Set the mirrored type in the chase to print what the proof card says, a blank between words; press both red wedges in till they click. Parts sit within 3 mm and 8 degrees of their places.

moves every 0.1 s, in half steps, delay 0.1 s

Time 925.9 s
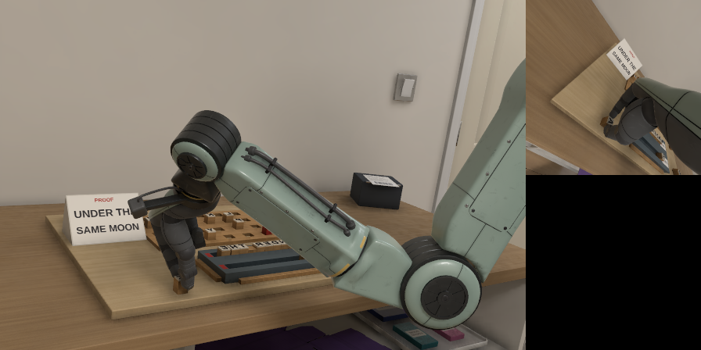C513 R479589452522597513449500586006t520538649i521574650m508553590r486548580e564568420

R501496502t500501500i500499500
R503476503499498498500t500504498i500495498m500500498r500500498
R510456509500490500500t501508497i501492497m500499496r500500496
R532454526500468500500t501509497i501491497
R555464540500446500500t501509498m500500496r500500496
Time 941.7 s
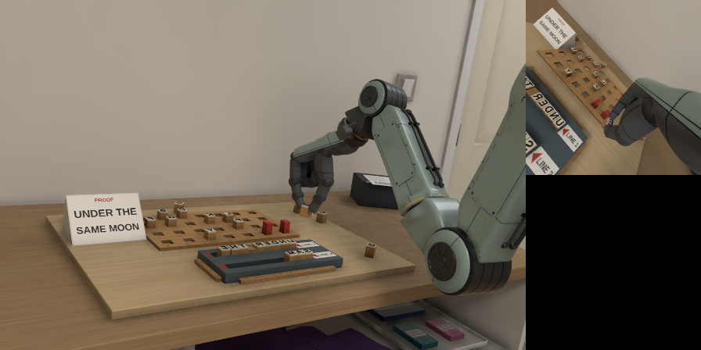C513 R530575522500600501429500571004t519538648i521570650m508553580r486549571e586571440

R466502391498524501500
R467504399497522499500m500501498r500501498
R469506405497522499500
R471510415498520501500m500501498r500501499
R480526441500512500500
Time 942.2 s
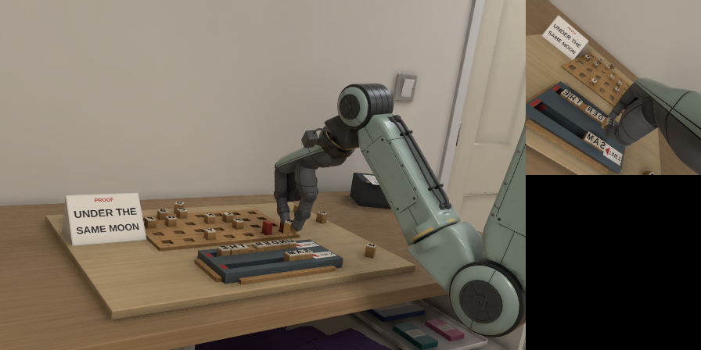C513 R521576493500600501447500585005t519538648i521570650m508553577r486551568e591574425

R491538469499506498500
R497526488
R499508498498500501500
hold
hold
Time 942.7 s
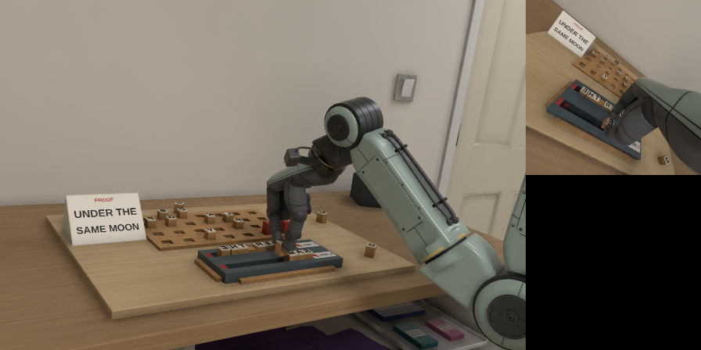C513 R519582487501600500451500587005t519538648i521570650m508554575r486551568e595574422

R500500500
hold
R500504500500502500500
R501512502501504502500
R503518501
R503518501
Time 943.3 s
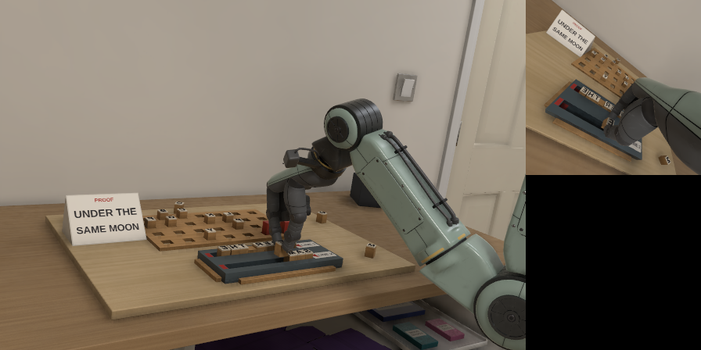C513 R519584487500600500453500588005t519538648i521570650m508554575r486551568e596574421

R500514500
hold
hold
hold
hold
hold
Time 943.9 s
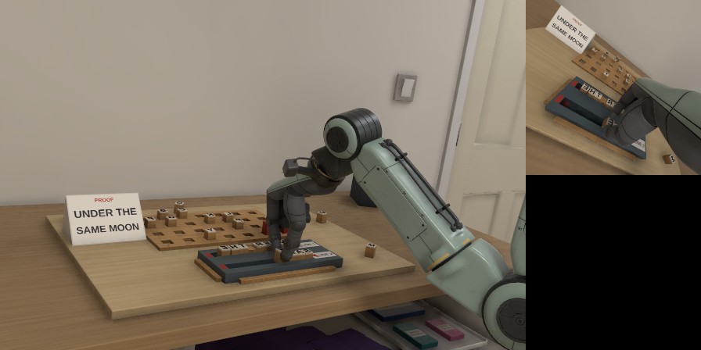C513 R519586487500600501453499588005t519538648i521570650m508554575r486551568e597574420

R503504503t501505499i501495499
R506508504t501500500i500499500
R506508504t500499500i500501500
Rt500499500
Rt500499500i500501500
R502498499i500501500
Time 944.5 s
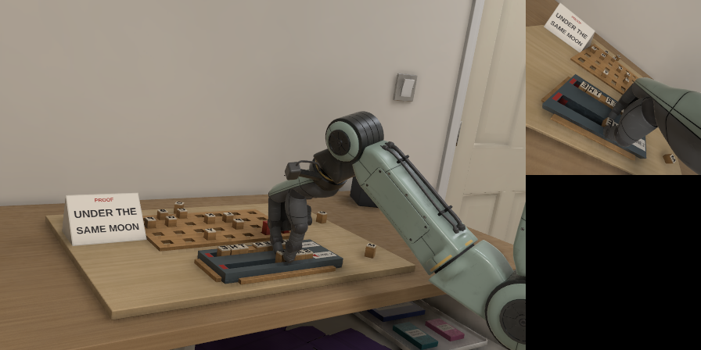C513 R520587488500600501453499588008t520536648i521571650m508554575r486551568e598574419

Rt500495500i499505500m500500501r500500501
R501494502t500494500i499509499m500500502r500498505
R500478504500502500500m500499508r500499506
R502466514500508500500t500498500i499505500m500497508r500499506
R507474553500526500500t500501500m499499508r500499506
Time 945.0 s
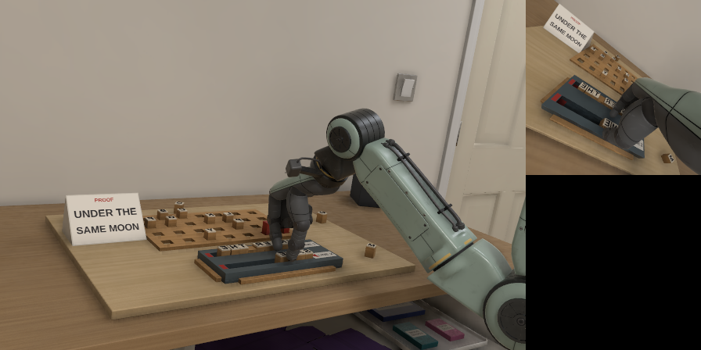C513 R520584489500600501454499589017t520530648i520580650m509553580r486550573e595574421

R513490594499544498500m499501505r500499505
R514498613499552498500m500502504r500499504
R517500619500556500500m500500503
R517500619502558499500m500500502
R517498619502558499500m500500502
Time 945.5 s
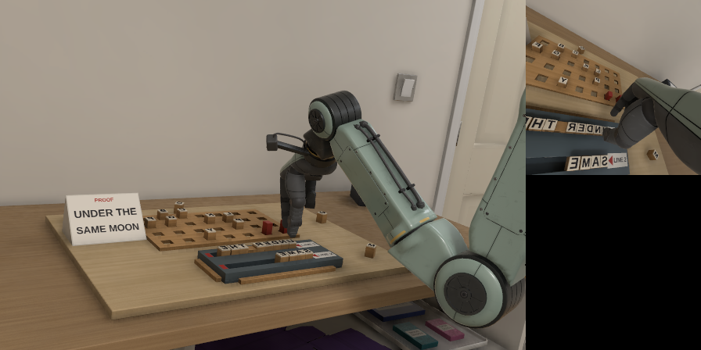C513 R524582515500600499496501600017t520531648i520581650m508552588r487548579e580571437

R518498620502556499500
R518500620502556499500
R517500614502556499500
R516500610502552499500
R514498600504548498500
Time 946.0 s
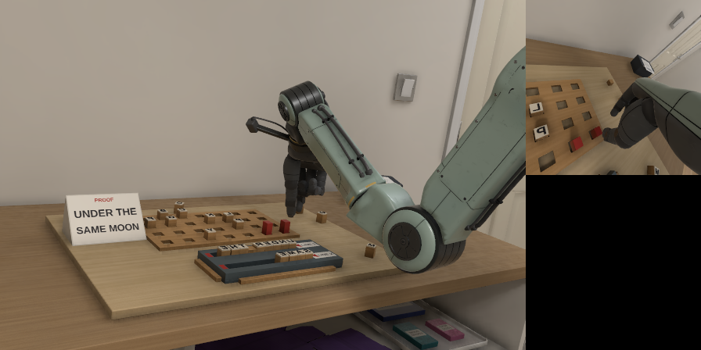C513 R529582550500600499551501586017t520531648i520581650m508553589r487548579e566560460

R513498590504544498500
R513500583502540499500
R512502575502534499500
R508504566503530501500
R507504560503530501500
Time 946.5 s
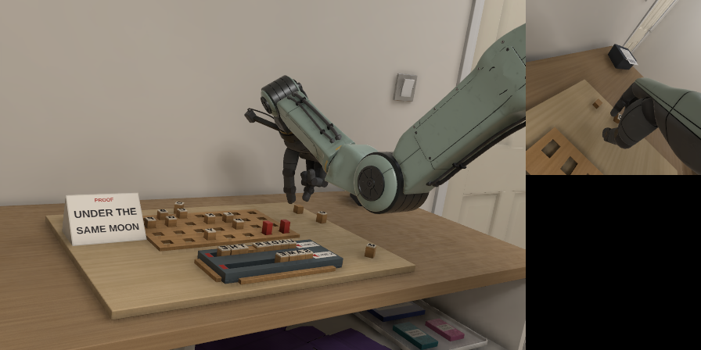C513 R532582570500600499576500565017t520531648i520581650m508553589r487548579e558544480

R508506555502526499500
R506516545500520500500
R504520531501514502500
R502512514
R501502502502502499500
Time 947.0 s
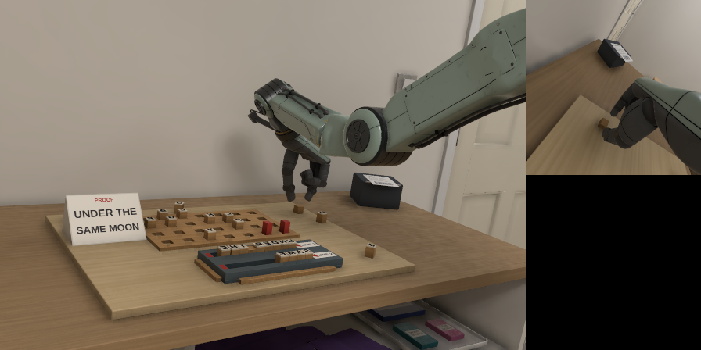C513 R534586582500600499587501549017t520531648i520581650m508553589r487548579e554531490

hold
hold
R502514499t500502500i501497500
R503526501501500502500t500504500i501494500
R503524501
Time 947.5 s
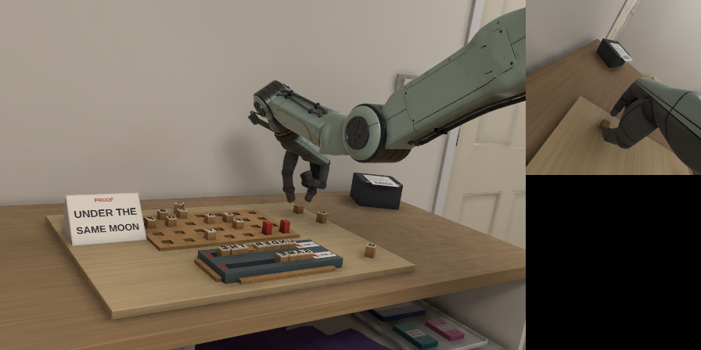C513 R534588582500600500587500549015t520532648i521580650m508553590r487548579e555531490

R502516499t500503500i500494500
Rt499503500i500495500
R500502500t500503500i501495500
Rt500503500i501494500
Rt500499500i500498500
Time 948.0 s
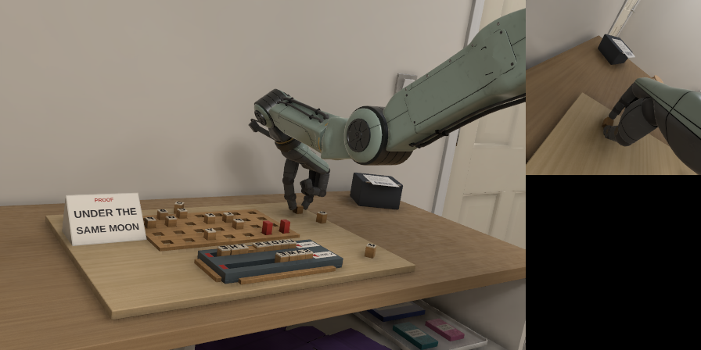C513 R534590582499600500587500548006t519537648i521572651m508553590r487548579e555532490

R500496500t500503499i500496498m500500499r500500499
R498474496t501508498i501493497m500499496r500500497
R499454492500496500500t501511498i501491497r500500496
R494452476500488500500t501510498m500500496
R493460462499482498500m500500496r500500497
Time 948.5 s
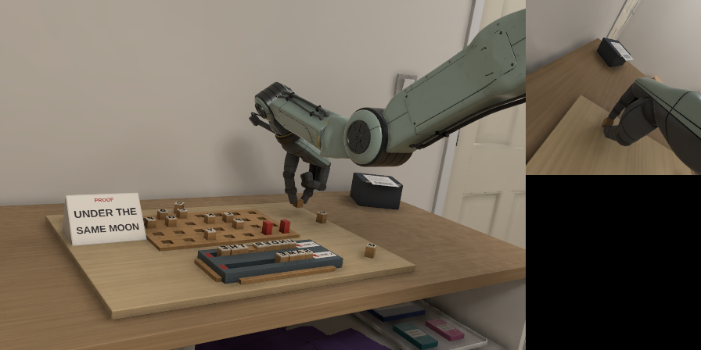C513 R534583580499600501585500552004t519538648i521570650m508552586r487548576e556535487

R492466454499480498500i502490497m500500496r500500497
R491468452500478500500m500500496r500500497
R489478442500474500500m500500496r500501497
R486492430498468501500
R485498422497464499500t501510497i501491497m500500496r500501497
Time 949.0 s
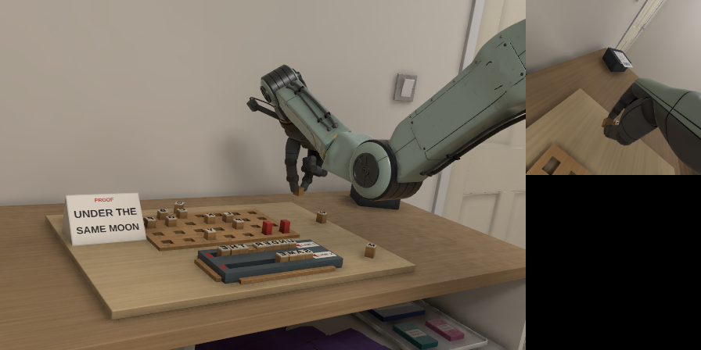C513 R531576567499600501573500568004t519537649i522570650m508552580r487549571e559549474

R484500414499460498500
R479500403500456500500m500501498r500501497
R480502394498452501500
R477502382497446499500
R476502374497442499500m500501499r500501499
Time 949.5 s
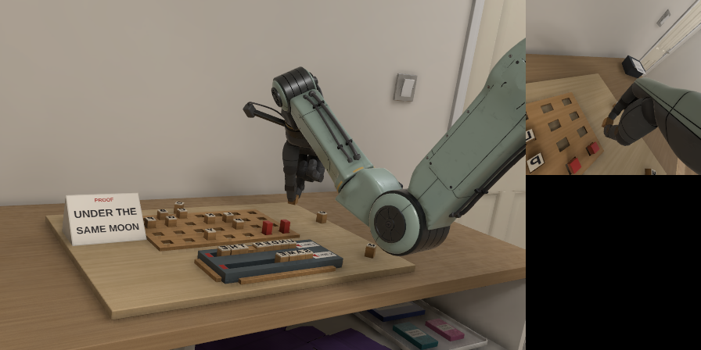C513 R526575541499600501539499592005t519538648i522570650m508553577r486550568e568564452

R474502370498440501500
R474502370498440501500
R475502372498440501500
R473502373497440499500
R474510374496440500500
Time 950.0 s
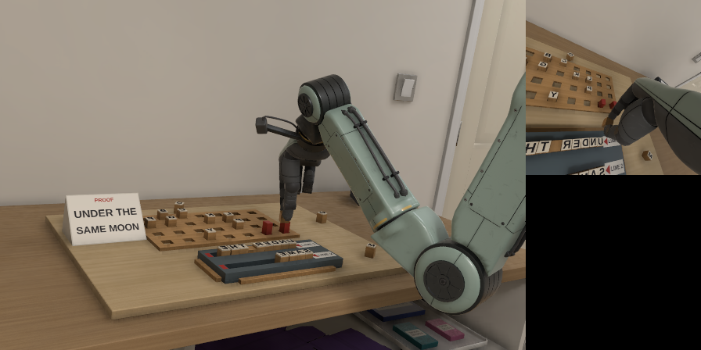C513 R520575505500600501484499599005t519538648i522570650m508554576r486551567e583572431

R477520386496446502500
R485534426496466502500
R492540466496484502500
R496528491
R499512498
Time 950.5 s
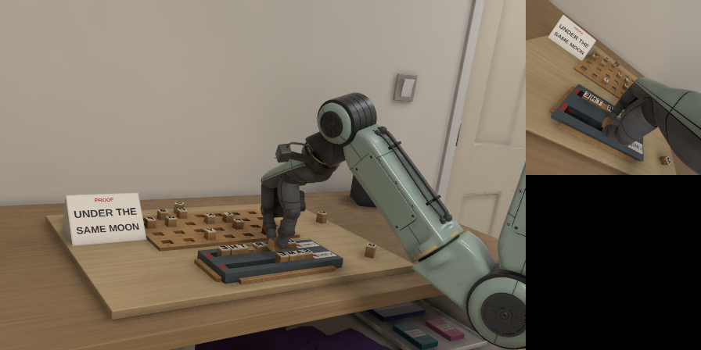C513 R516582485500600500452500588005t519538648i522570650m508554576r486551567e594574422

R500502500500500500500
hold
hold
R499508503497502497500
R497516503494504496500
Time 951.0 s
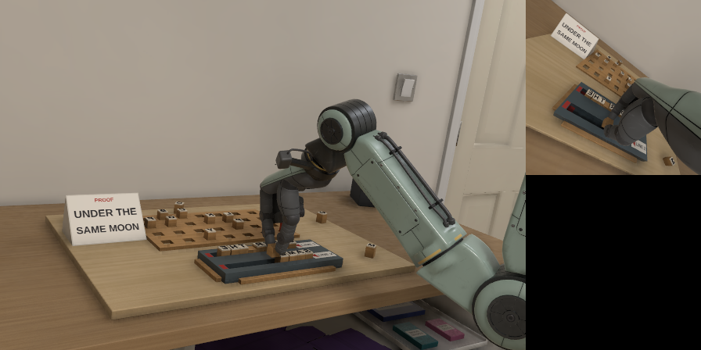C513 R516584485501600499453501588005t519538648i522570650m508554576r486551567e594574422

R499518503497504497500
R501516502
R502508499
R500502500
hold
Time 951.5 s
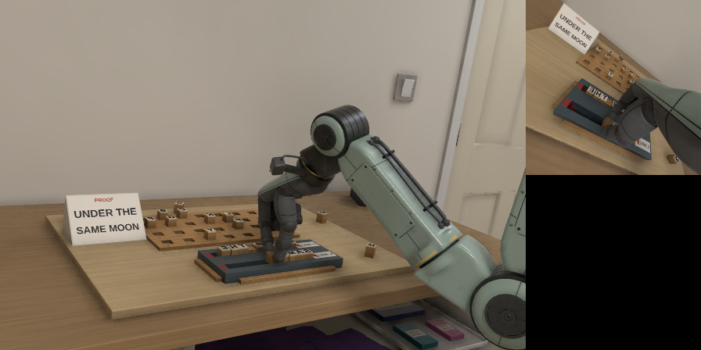C513 R516587485502600497454503589005t519538648i522570650m508554576r486551567e594574422

hold
R503502501t502507498i501494498
R505502502t500503499i500498499
R505502502t500499500i500501500
R503502503
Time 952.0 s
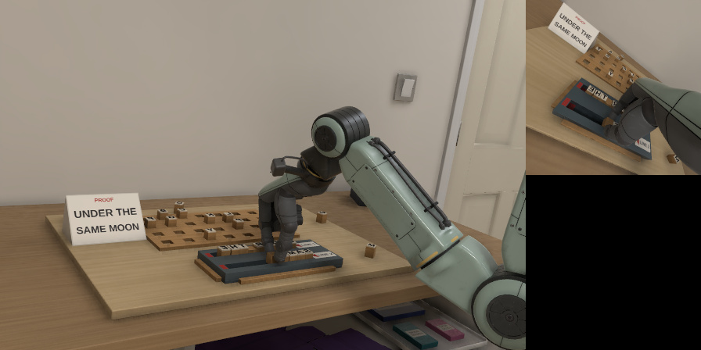C513 R516587485502600497454503589006t520537648i521570650m508554576r486551567e594574422

Rt500499500
R500500500t500499500i500501500
R500496500t500497500i500503500
R502492499t500493500i499510500m500498503r500499504
R505478502500502500500t500495500m500500505r500499506
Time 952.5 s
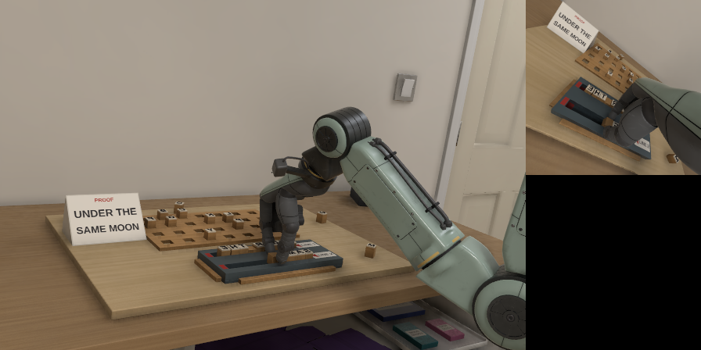C513 R517587486502600497454503589010t519534648i522573650m508554576r486551567e594574422

R515466509500508500500t500498500i499506500m500499509r500499507
R548474532500526500500t500501500m500499509r500499507
R583490554500544500500m499500505r500499506
R600498564502552499500m499500503r500499505
R606500567502556499500m500500503
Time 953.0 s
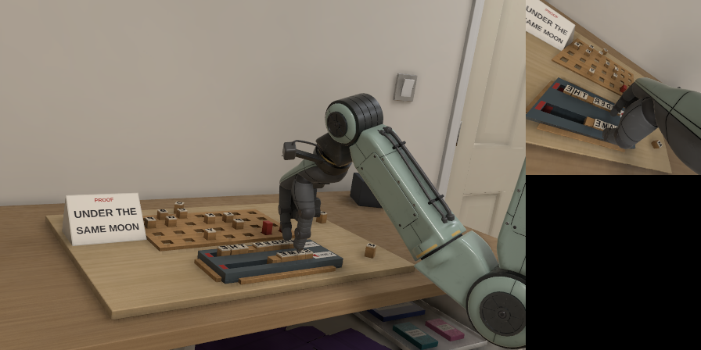C513 R532581496500600497481503598017t519531648i521581650m508553586r487549579e594574423

R606500567504558498500m500500503
R606500567504556498500
R603502566504554498500
R598504563503552497500
R574512547503540497500
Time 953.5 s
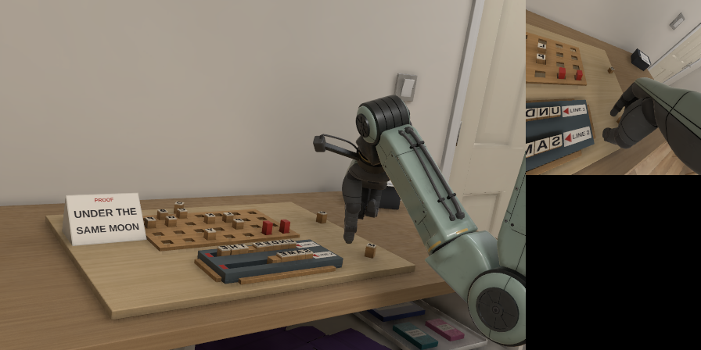C513 R558582512499600499527502596017t519531648i521581650m508552589r487549580e594574426

R545516529503526497500
R521512513
R506504504
hold
hold
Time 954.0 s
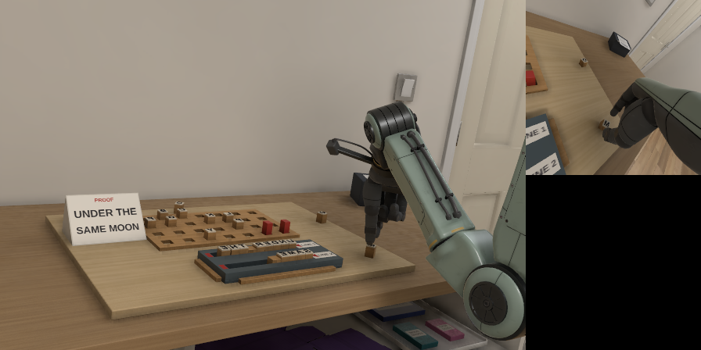C513 R567584518500600500543500591017t519531648i521581650m508552589r487549580e594574426

R501514502500502500500t500503500i500496500
R502526504500504500500t500504500i500495500
R503524501t500504500i500495500
R502516499t500504500i500494500
R500508500t500503500i500495500
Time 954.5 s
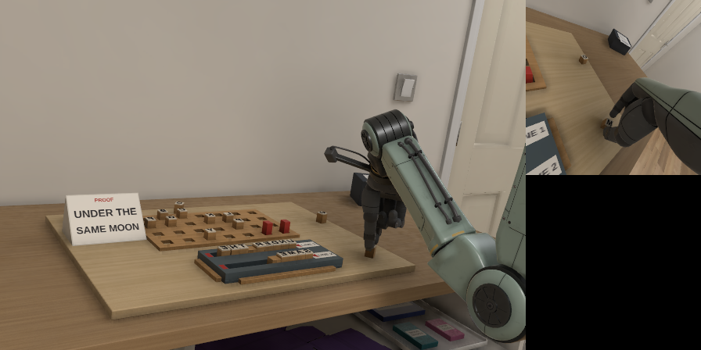C513 R567589518500600500544500590009t519536648i521575650m508552589r487549580e595574424

Rt500503500i501494500
Rt500503500i501494500
Rt500501500i500498499
R499496498t501504499i501495498m500500498r500500498
R497480497500498500500t501509498i501492497m500500496r500500496
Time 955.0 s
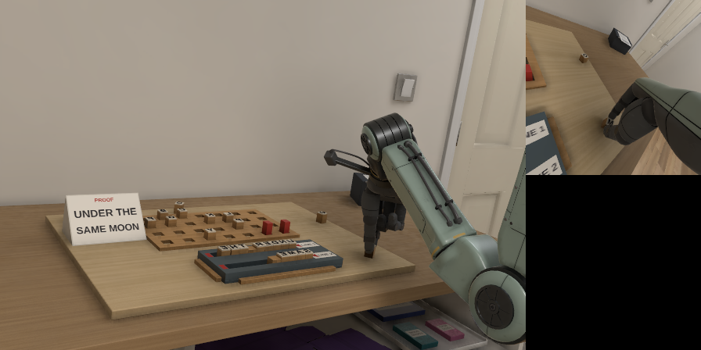C513 R567589518500600500544500590006t519537649i521571650m508553589r487549580e595574424

R491462493500494500500t501510497i502491497
R462454477500482500500t501511497i502490497m500500496r500500496
R432456457500466500500m500500496r500500497
R413472443500456500500i501490497m500500496r500500497
R405488438498452501500m500500496r500501497
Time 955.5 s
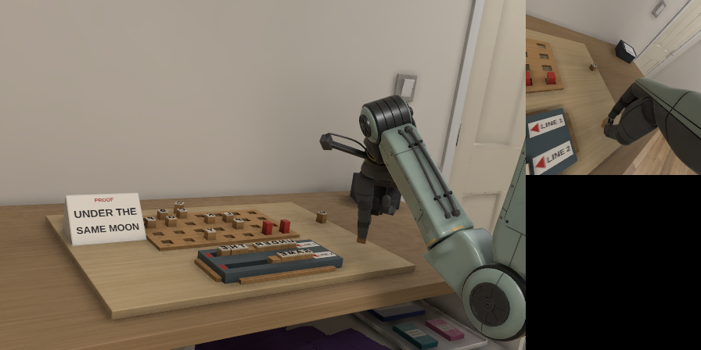C513 R554579509500600501523499597004t520538648i522570650m508553582r487549573e594574425

R400498437498450501500
R400502436498448501500m500500496r500501497
R401502435499450503500
R401502435499450503500m500501497r500501497
R404504436499450503500
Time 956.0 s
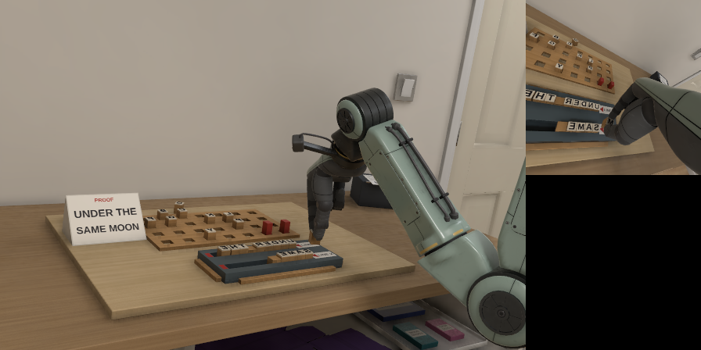C513 R530578494501600501481499598004t520538648i522570650m508553578r487550570e593574423

R411508442497454503500
R433514459496466502500
R459518474498480501500
R482514488499490503500
hold
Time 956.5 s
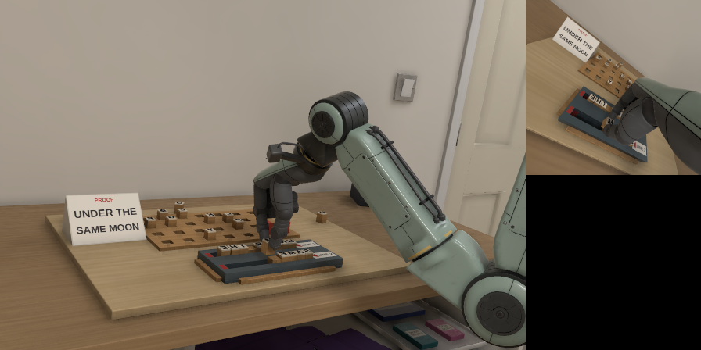C513 R512582482501600500451500587005t520538648i522570650m508554577r487551568e592574423

R500500500
hold
R500502500
R501508502500502500500
R503514501500504500500
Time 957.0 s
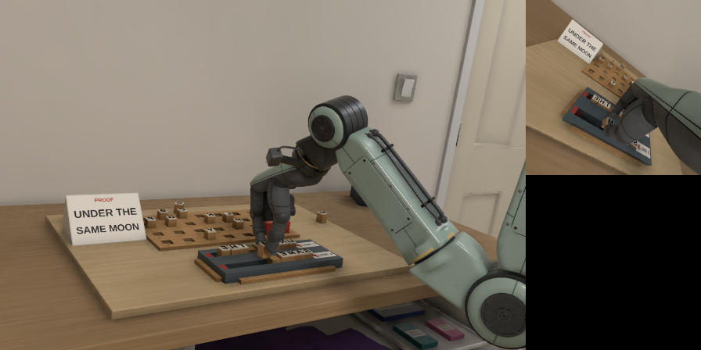C513 R512583482500600500452500588005t520538648i522570650m508554576r487551568e592574423

R503518501
R501516502
R500510500
hold
hold
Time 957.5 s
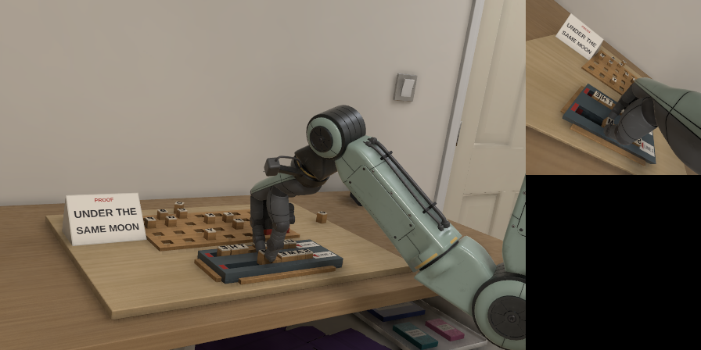C513 R512586482500600500452500588005t520538648i522570650m508554576r487551568e594574422

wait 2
R503504503t501507498i501493498m500500499r500501499
R506510504t500502499i500497499m500500499r500501500
R505510502t500499500i500501500m500500501r500499500
Rm500500501r500499501
Ri500501500
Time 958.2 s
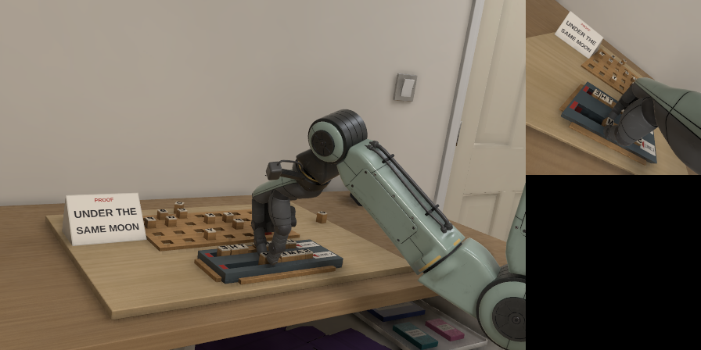C513 R513587483499600500452500588007t520537648i521572650m508554577r487551568e595574421

R500498500t500499500i500501500
Rt500497500i499503500
R501494502t500492500i499509500m500500502r500499503
R503478507t500494500i499508500m500498508r500499506
R508466518t500498500m500500506r500498508
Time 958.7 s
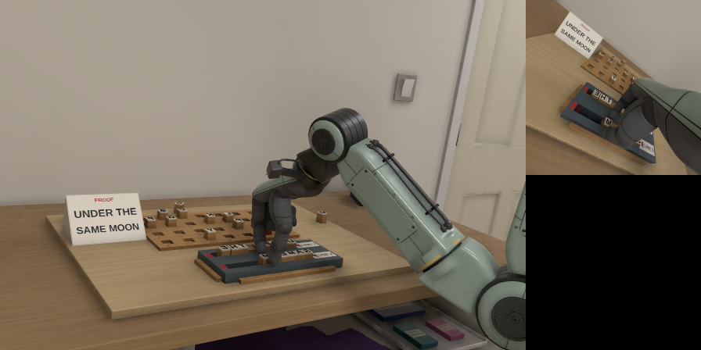C513 R513585483500600500452500588017t519530648i521579650m508553580r487550571e594574422

R519474551499496498500m500497506r500499507
R533490584499492498500m500499504r500499505
R540498601500490500500m500499504
R544500605500490500500m500500503
R546498611500490500500m500501502r500500501
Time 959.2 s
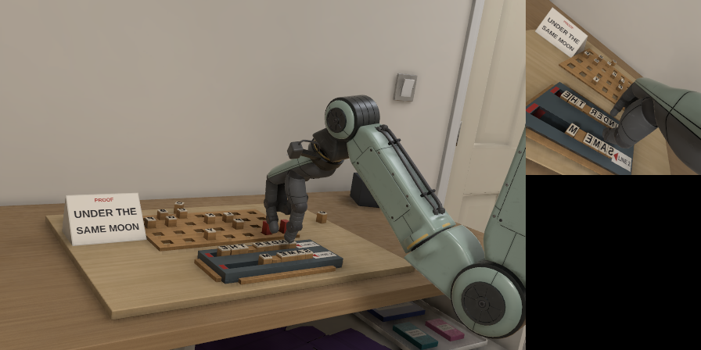C513 R522582505500600499446501584016t519531648i520581650m508551587r487548579e589573430

R546498615503490501500m500501502
R547500619503490501500
R548502621502490499500
R548500621502490499500
R547500619502490499500
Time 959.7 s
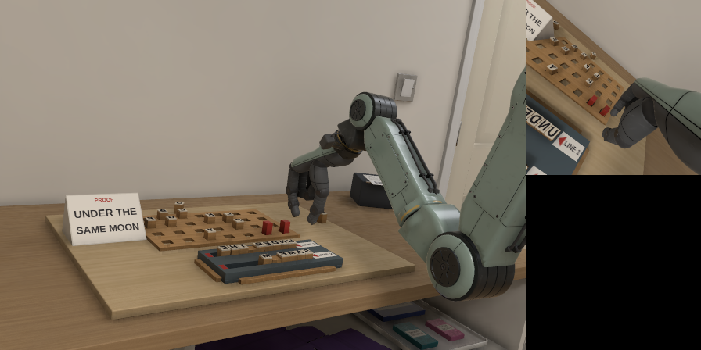C513 R535582538500600499438501578016t519531648i520581650m508552589r487548580e586569450

R547500619502490499500
R546500617502490499500
R541506600503490501500
R530514572503494501500
R514516540502498499500
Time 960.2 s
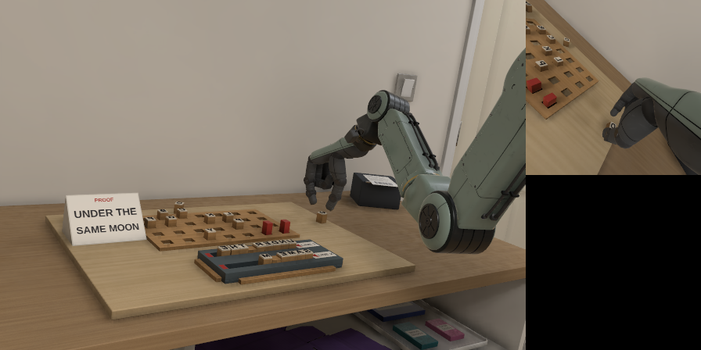C513 R546583566499600499431500572016t519531648i520581650m508552589r487548580e587559471

R504508514
hold
hold
hold
R498514501502500499500t500501500i500498500
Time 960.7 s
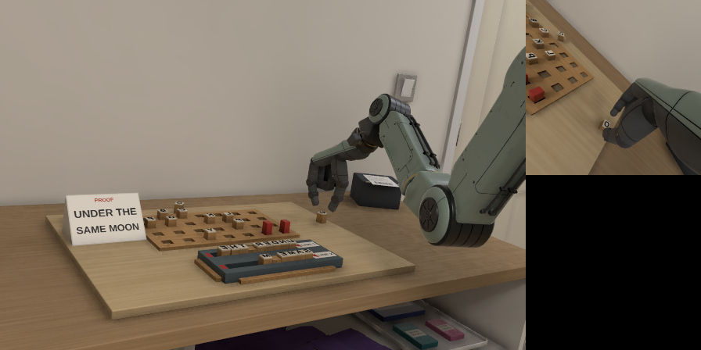C513 R547584568500600500431500572016t519531648i520581650m508552589r487548580e588559472

R498526501t500504500i500494500
R498526501
R500516500t500504500i501494500
R500508500t500503500i501494500
R500502500t500503500i501494500
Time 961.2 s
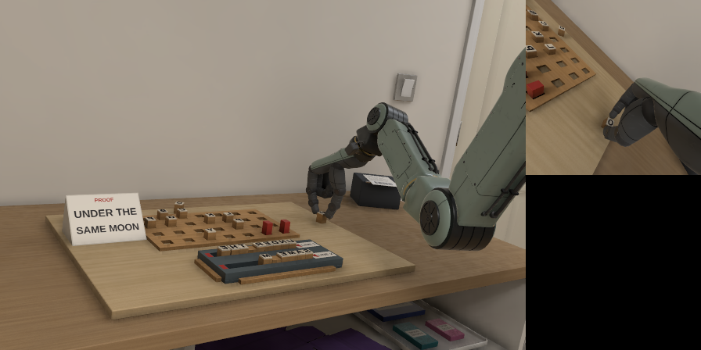C513 R547589568500600500431500572008t520536648i521574651m508552589r487548580e588560470

Rt500503500i501494500
Rt500499500i500498499
R499496498t500504499i500495498m500500499r500500499
R498476494t501508498i501492497m500500496r500500496
R493454483t501511497i502491497
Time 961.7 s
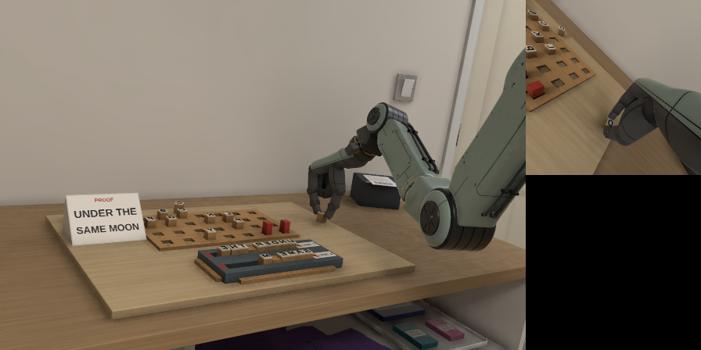C513 R546587568500600500431500572005t520537649i521570650m508552588r487548578e588560470

R477448449500504500500m500500496r500500496
R461454412500506500500i502490497m500500496r500500497
R450468389500508500500i501490497m500500496r500500497
R446482380498510501500m500500496r500501497
R445492378497510499500m500500496r500501497
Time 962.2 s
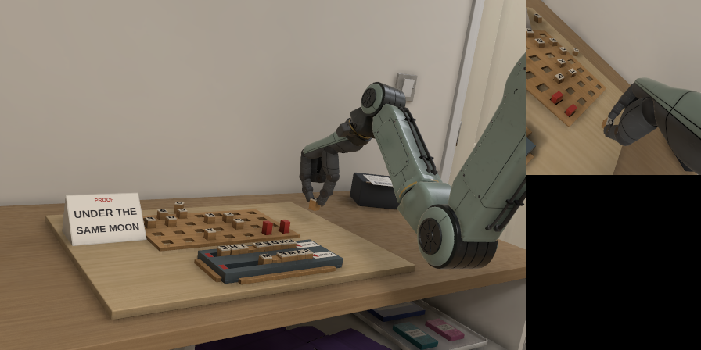C513 R536577544500600501435499576004t520538648i522570650m508552581r487549573e585566456

R446494380497508499500
R446492380497508499500m500500497r500501497
R446492380498510501500
R446492381498510501500m500501498r500501498
R447494383497508499500
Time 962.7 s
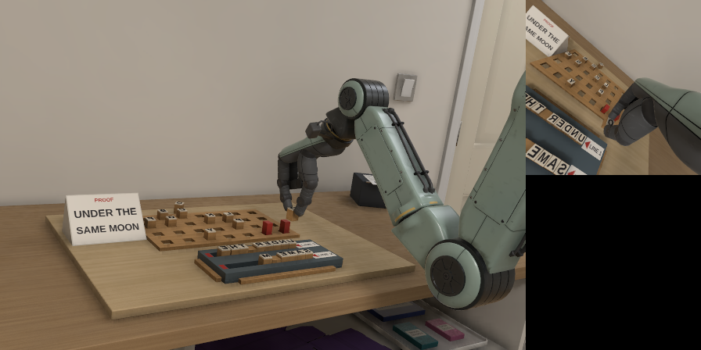C513 R522574512500600501443499582005t520538648i522570650m508553577r487550569e584571437

R450494389497508499500m500501499r500502499
R452494394498508501500
R453500398496508502500
R458512405496508500500
R470530432
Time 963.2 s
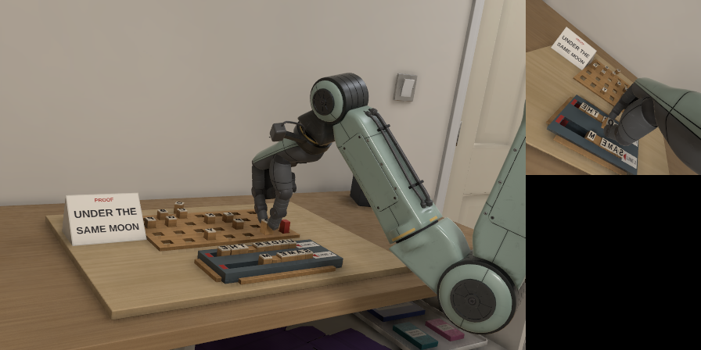C513 R509574483500600500450500587005t520538648i522570650m508554576r487552568e585573427

R486548471
R498542494
R501520502
hold
hold
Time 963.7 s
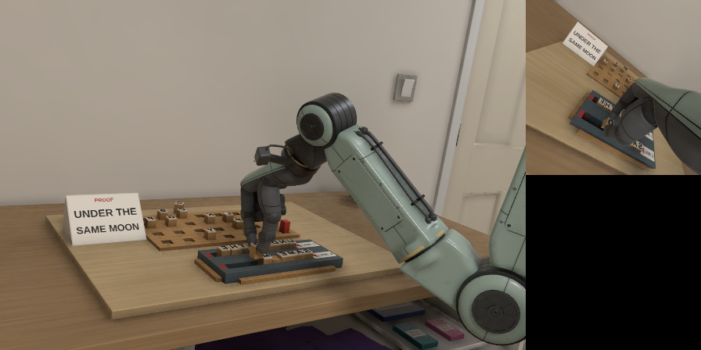C513 R508582480501600499450501587005t520538648i522570650m508554576r487552568e589573424

R500500500
R503508501501504502500
R503516501503506501500
R502518499
R502516499500502500500
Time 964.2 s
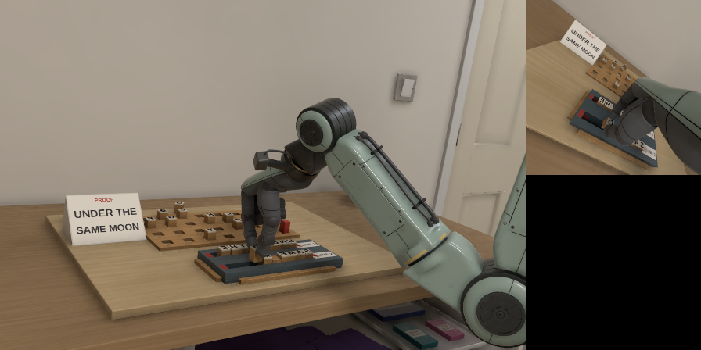C513 R508584480500600500452500588005t520538648i522570650m508554576r487552568e591574423

R500510500
hold
hold
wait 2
R503504503t501507498i501493498
R506508504t500502499i500498499
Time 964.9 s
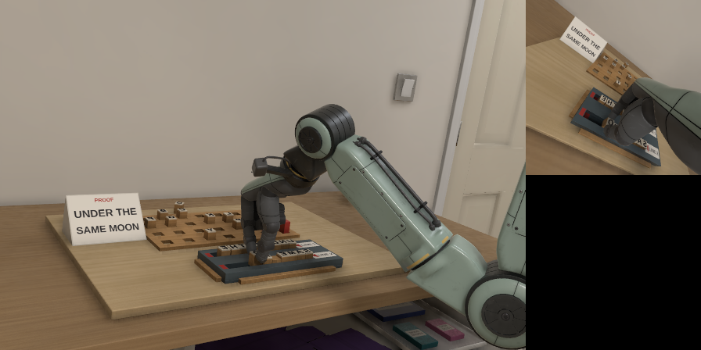C513 R508586480500600500453500588005t520538648i522570650m508554576r487552568e592574423

R506508504t500499500i500501500
hold
Rt500499500i500501500
Ri500501500
R500498500t500497500i499503500
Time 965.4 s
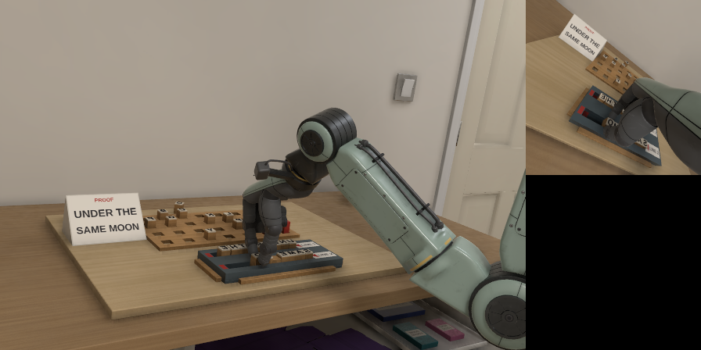C513 R509587480500600500453500588008t519536648i521572650m508554576r487552568e593574422

R500492500t500494500i499508500m500499503r500498503
R498478505500498500500i499508500m500497505r500497507
R491468515500494500500t500497500m500499509r500497508
R471474549500482500500t500500501m500501506r500498507
R448490584500470500500t500502501m500500504r500499505
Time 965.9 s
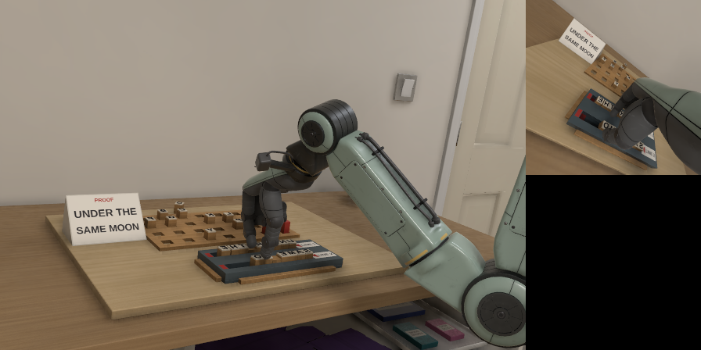C513 R507582483500600500449500586017t519530648i520580650m508552583r487549575e587573426

R436498602500466500500t500502500m499500503
R434500607500464500500r500500502
R436500607501462502500m500500503
R437498604501462502500m500500503
R438498601501464502500m500501502
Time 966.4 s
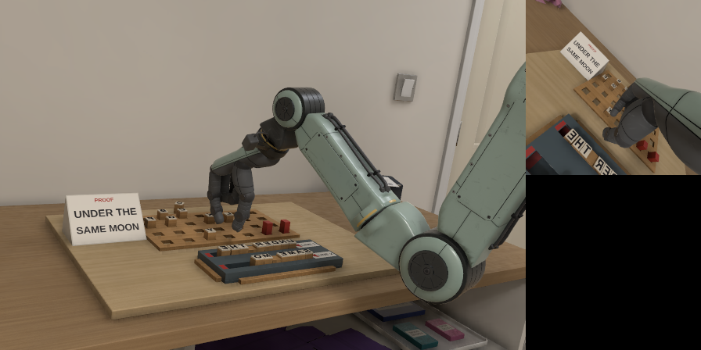C513 R490582511501600499424501564015t519532649i520581650m508552588r487548579e569566447

R439500599502466504500m500501501
R444500590502470504500
R451498579502472504500
R455498573503474501500
R460502564503478501500
